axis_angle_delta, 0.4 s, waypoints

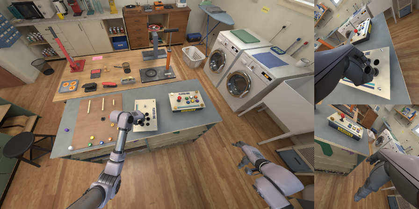R 398 -420 194, 0 0 -100, 100 0 0, 96, tips 15 -12 123, 26 105 124, 5 106 125, -16 106 122, -40 102 103. L 510 201 123, 0 0 -100, -75 66 0, 27, tips 15 -25 124, 22 -68 125, 5 -68 125, -12 -43 56, -28 -40 51. Base. Head 11 57. Camera 228 14 855, 53 11 -84, 20 -98 0

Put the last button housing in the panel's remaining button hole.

right position: 0.0 0.0 0.0; rotation: 1.00 0.08 0.04 0.1
left position: 1.9 -5.0 -1.8; rotation: 0.00 0.00 -1.00 0.5; gripper: 1.2; thumb: 0.1 -1.4 -0.4; index: 0.0 0.6 -0.1; middle: 0.0 0.8 -0.3; ring: 0.0 0.0 0.0; little: 0.0 0.0 0.0
base: 0.0 0.0 0.0
head: -0.1 0.0
